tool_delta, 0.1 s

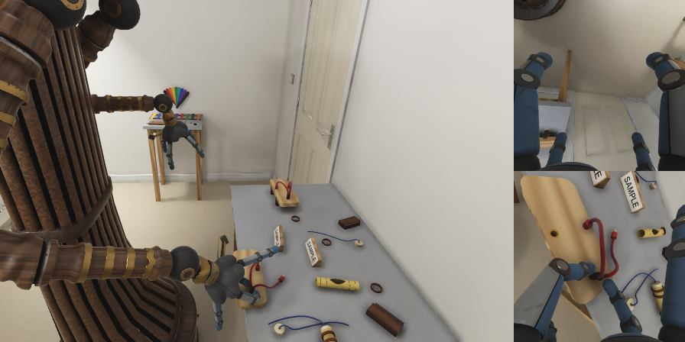R 25 708 590, 62 70 36, 55 -6 -83, 26, tips 0 -23 179, 144 0 160, 0 22 178, -144 0 159. L -343 567 1288, 19 94 29, -94 8 34, 195, tips 0 110 179, 110 0 179, 0 -110 179, -110 0 179. Base. Camera 757, 3 45 89, 100 -6 0

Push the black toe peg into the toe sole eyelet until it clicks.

R502500499510486478497t500503498i501500499m500498499r498500498 L500500500m500500500 B500500500
